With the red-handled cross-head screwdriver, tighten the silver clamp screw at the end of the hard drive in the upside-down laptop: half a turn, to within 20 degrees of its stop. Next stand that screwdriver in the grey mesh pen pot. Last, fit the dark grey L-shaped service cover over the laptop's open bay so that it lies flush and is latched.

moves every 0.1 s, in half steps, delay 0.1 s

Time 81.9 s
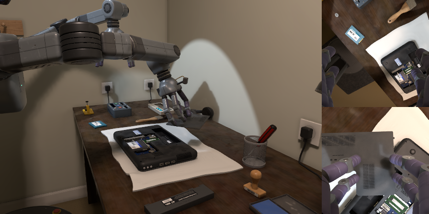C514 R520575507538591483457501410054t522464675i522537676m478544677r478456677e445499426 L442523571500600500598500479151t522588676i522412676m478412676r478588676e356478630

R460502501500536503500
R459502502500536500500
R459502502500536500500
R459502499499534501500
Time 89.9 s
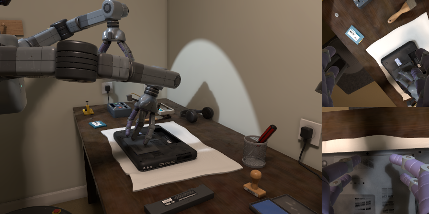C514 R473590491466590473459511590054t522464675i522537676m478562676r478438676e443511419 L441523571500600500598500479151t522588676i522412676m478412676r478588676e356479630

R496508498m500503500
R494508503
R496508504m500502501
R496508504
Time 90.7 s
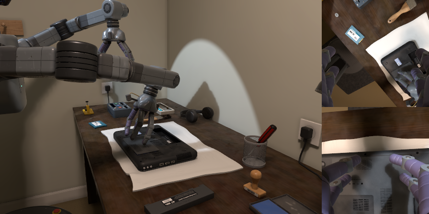C514 R472590492466590474459511591054t522464675i522537676m478561677r478438676e443511419 L441523571500600500598500479151t522588676i522412676m478412676r478588676e356478630

Rm500506498
Rm500509497
Rm500509497
Rm500509498
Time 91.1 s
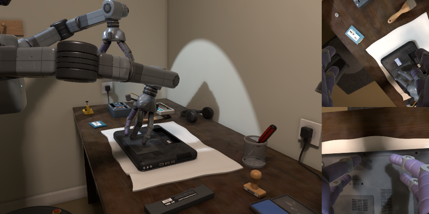C514 R472590492466590474459511591054t522464675i522537676m478562675r478438676e443511419 L441523571500600500598500479151t522588676i522412676m478412676r478588676e356479630

hold
R500506503m500503502
R497506505m500497504
R495500507m500493505
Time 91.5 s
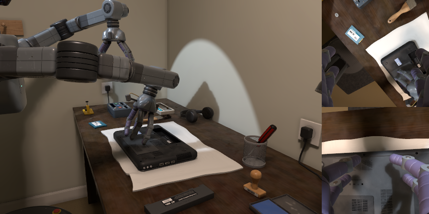C514 R472590492466590473459511591054t522464675i522537676m478567674r478438676e443511419 L441523570500600501598500479151t522588676i522412676m478412676r478588676e356479630

R495494507m500491504
R497490503501500501500m500491502
R503484497507500505500m500498499
R509484486515498508500m500503497
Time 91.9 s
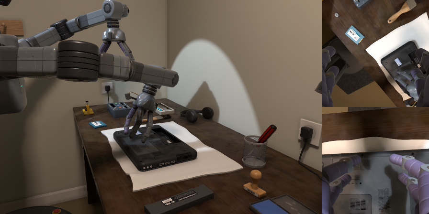C514 R471588494465590474459511591054t522464675i522537676m478558679r478438676e444511419 L442523571500600500598500479151t522588676i522412676m478412676r478588676e356479630

R514492477523498511500m500506497
R514502477525500513500
R511512482519500510500
R505516490510500505500
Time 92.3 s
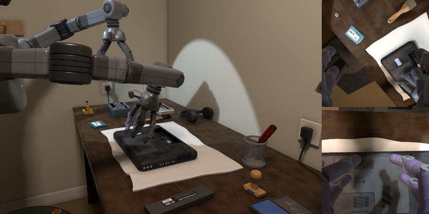C514 R473586490459590487458494591054t522464675i522537676m478561676r478438676e440512412 L442522570500600500598500479151t522588676i522412676m478412676r478588676e356479630

R503516497
R500514500
hold
hold
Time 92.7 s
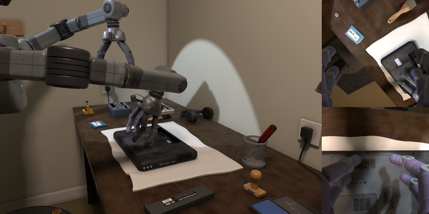C514 R474589489457590491459489590054t522464675i522537676m478562676r478438676e440514411 L442523571500600500598500479151t522588676i522412676m478412676r478588676e356478630

hold
hold
R500504500
R500510500
R500514500
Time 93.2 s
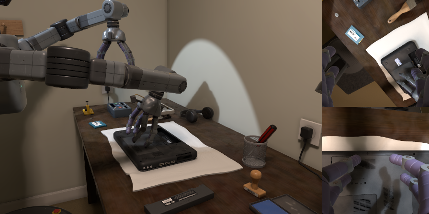C514 R474589489457590491458489590054t522464675i522537676m478562676r478438676e440514411 L442523571500600500598500479151t522588676i522412676m478412676r478588676e356478630

R500516500
R499518501501500501500
R500520500
R501522499r500501502
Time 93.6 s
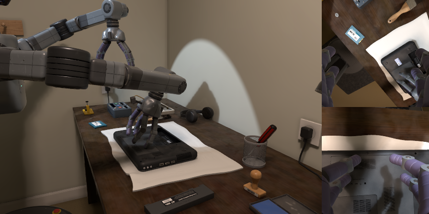C514 R474591489458590490459490591054t522464675i522537676m478562676r478437675e440514411 L441522571500600500598500479151t522588676i522412676m478412676r478588676e356478630

R501522499
R499524499r500503503
Rr500504503
R500524497r500504503
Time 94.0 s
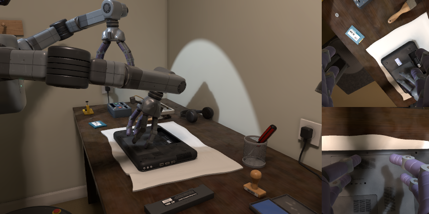C514 R474591489459590489459492591054t522464675i522537676m478562676r478437675e440514412 L441522571500600500598500479151t522588676i522412676m478412676r478588676e356478630

Rr500505503
hold
Rr500504502
Rr500503501
R499520499t500482500i500518500m500492500r500509499
R500512497t500474500i500526500m500501500r500501499
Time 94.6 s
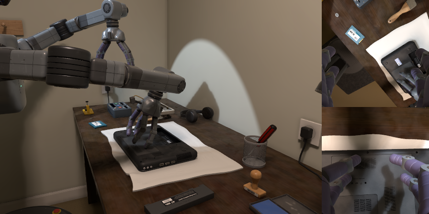C514 R474591489459591488459493591054t522464675i522537676m478562676r478438677e440514412 L441522571500600500598500479151t522588676i522412676m478412676r478588676e356479630

R503492495t500469500i500531500m500511500r500492500
R509462489505498506500t500471500i500529500m500521500r500479500
R518434481501498501500t500474500i500527500m500525500r500472500
R525420474497498500500t500485500r500481499
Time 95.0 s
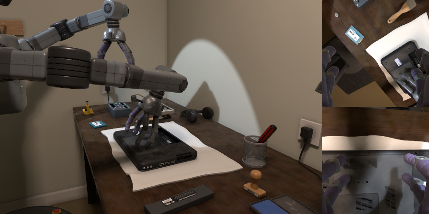C514 R475587488457590490458491590121t522429676i522570676m478570676r478431676e440513411 L442523571500600500598500479151t522588676i522412676m478412676r478588676e356479630

R531418469494498500500t500493500r500492500e499464501
R533420468494500500500t500497500 Le496492501
R527432473494500500500t500499500
R520454480
